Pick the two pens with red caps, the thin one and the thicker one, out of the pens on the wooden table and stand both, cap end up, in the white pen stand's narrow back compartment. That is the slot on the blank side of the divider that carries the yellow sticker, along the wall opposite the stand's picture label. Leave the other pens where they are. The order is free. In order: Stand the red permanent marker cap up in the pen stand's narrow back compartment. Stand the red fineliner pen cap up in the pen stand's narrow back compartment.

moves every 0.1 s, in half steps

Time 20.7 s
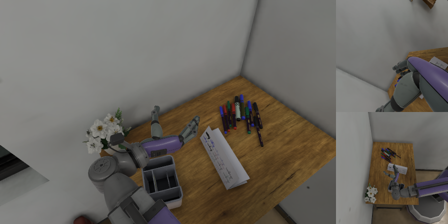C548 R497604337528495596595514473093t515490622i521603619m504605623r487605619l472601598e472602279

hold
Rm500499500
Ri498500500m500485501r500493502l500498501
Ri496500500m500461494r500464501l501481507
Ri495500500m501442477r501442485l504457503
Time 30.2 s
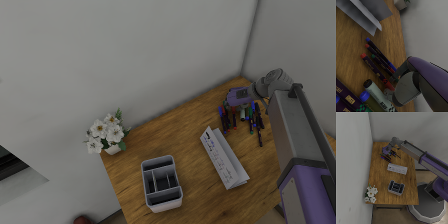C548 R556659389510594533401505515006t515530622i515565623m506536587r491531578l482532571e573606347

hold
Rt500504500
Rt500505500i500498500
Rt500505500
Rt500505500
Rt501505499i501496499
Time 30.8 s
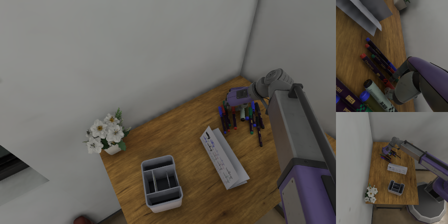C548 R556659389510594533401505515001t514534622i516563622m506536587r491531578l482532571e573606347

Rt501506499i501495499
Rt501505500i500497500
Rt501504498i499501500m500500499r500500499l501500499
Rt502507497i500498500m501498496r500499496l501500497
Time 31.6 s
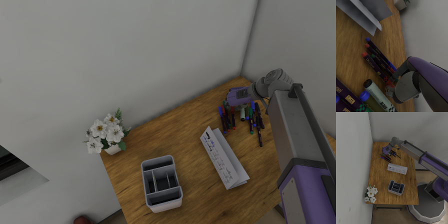C548 R556659389510594533401505515000t515538621i516562622m507534583r492530574l483531565e573606347

Ri501494499m500498496r500499496l501500497
Rm500499496r500499496l501500498
hold
Rm500499496r500500496l500501498
R499502497
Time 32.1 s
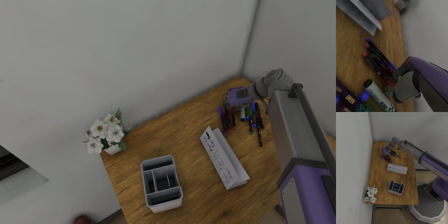C548 R556659389510594533401505515000t515538622i516562622m507533579r492529570l484530562e573606347

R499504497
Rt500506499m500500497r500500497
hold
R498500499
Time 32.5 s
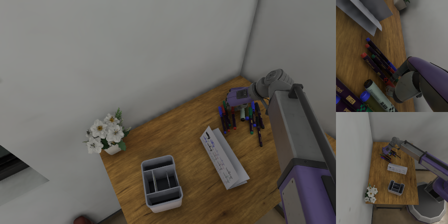C548 R556659388510594533401505515000t514538622i516562622m507532575r492529567l483531560e573606347

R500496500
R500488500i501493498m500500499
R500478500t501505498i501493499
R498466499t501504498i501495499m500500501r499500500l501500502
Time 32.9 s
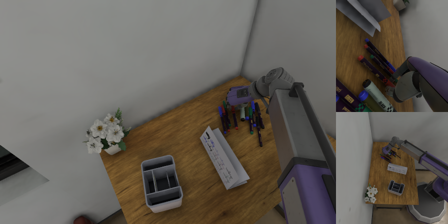C548 R556657389510594533401505515000t514537622i516562622m507533574r492529567l483531559e574604347

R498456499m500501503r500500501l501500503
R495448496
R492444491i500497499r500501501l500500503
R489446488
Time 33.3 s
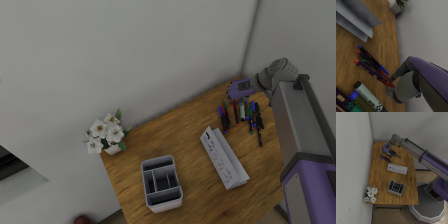C548 R556649388510594533401505515000t514537622i516561622m507533577r492529569l483531561e573596346

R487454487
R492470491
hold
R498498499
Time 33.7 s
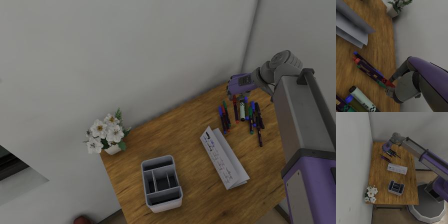C548 R554641386510594533401505515000t514537622i516561622m507534577r492530570l483531563e572591344

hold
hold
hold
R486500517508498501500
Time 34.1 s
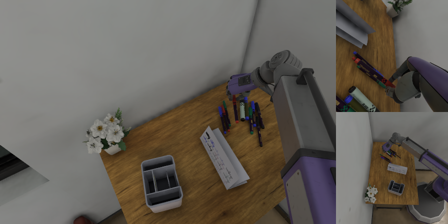C548 R554641387510594533401505515000t514537622i516561622m507534577r492530570l483531563e571591345

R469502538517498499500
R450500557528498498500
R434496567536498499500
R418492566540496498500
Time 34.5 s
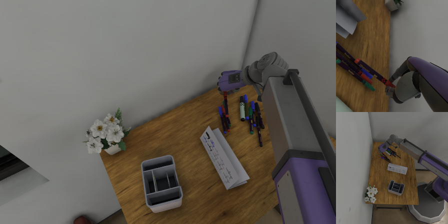C548 R545641398509587549401503514000t514537622i516561622m507534577r492530570l483531563e564594348

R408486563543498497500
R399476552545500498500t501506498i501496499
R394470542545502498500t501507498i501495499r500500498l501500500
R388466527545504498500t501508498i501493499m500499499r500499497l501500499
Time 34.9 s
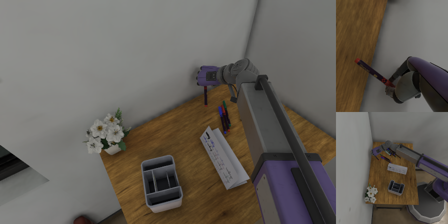C548 R525637410511569572401501514000t514537622i516562622m507534577r492530570l483531562e547598348

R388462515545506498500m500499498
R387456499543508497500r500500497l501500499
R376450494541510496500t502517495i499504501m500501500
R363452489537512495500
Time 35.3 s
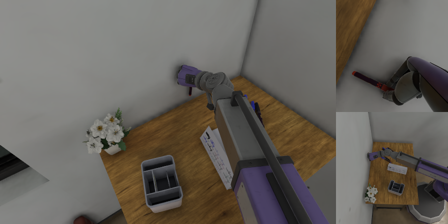C548 R508628409516544588402497520000t514523625i519544617m507528567r493527562l482531560e529601337

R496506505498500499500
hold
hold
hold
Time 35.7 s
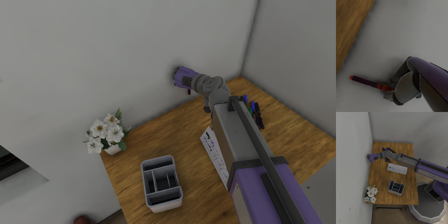C548 R507628408515544589402496518000t512526625i518546618m507530571r493529566l482531561e529601335

R499506516
R503506518
R503506516
R506504508
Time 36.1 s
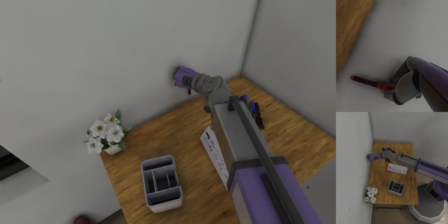C548 R507628407515544588402496519000t512527625i518548619m507531572r493530566l482531561e529601335

R511504499
R518498485
R519490473498500499500t504514496r499500499
R520480462t502509498
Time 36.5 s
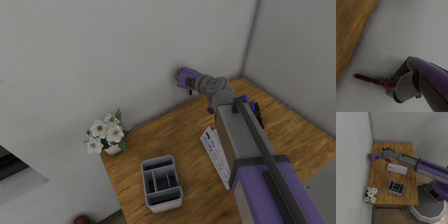C548 R511627405516545588402497519000t513537623i516559622m507533574r493530566l482531561e532600332

R519474460t501505498i500497499m500501501r499500501l501500501
R516474469m500501502r499500502l501500502
R513478479m500501503
Rr500500502
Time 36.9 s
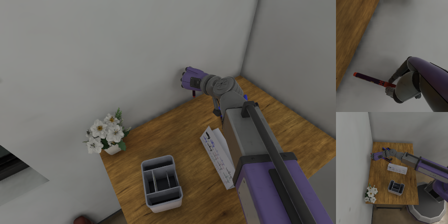C548 R514623399516545588402497519000t513537623i516559622m507533576r492530568l482530562e535596326

R502494494
hold
hold
hold
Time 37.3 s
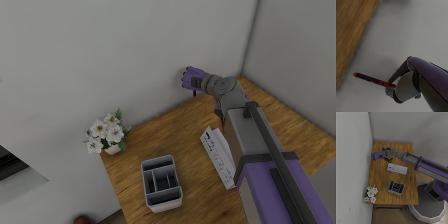C548 R514622398516545588402497519000t513536622i516559622m507534577r492530569l482530563e535595325

hold
hold
R502498501
hold
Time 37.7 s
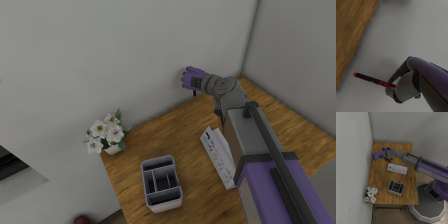C548 R514622398516545588402497519000t513536622i516559622m507534577r492530569l482530563e535595325

hold
hold
R498498493500490500500
R497496489497480501500
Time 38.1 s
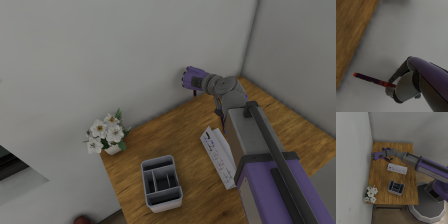C548 R515622398516545588402497519000t513536622i516559622m507534577r492530569l482530563e536595326

R490490472497468503500
R481484454495460503500
R470476429495456503500
R459472411495454503500
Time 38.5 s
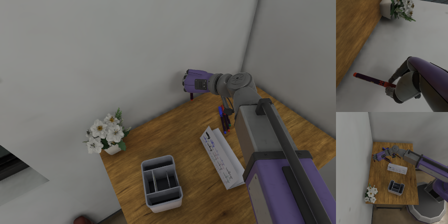C548 R510619389491548587400496492000t513536622i516559622m507534577r492530569l482530563e542592324

R455472399495456503500
R453472399495458503500t501506498i501496499
R453472399493462502500i501495499r499500499
R450474400493464502500t500509498i501492498m500499499r499500498l501501499
